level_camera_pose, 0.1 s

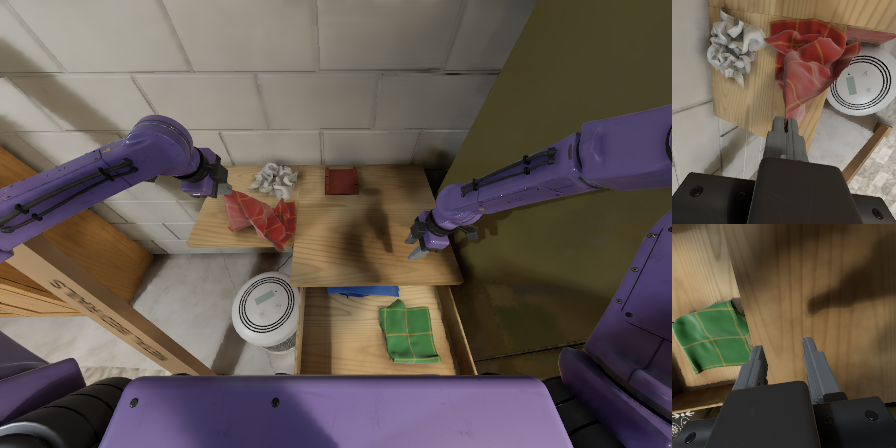R 221 569 320, -20 98 3, 0 -3 100, 41. L -283 412 404, 0 91 42, 0 42 -91, 2. Base. Head 0 54. Camera 1529, 0 81 58, 100 0 0
R555642330480598503500497600041 L429603351500591542500542409002 B500500500 E500500

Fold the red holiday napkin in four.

L433593352500592539500539408000 E500499
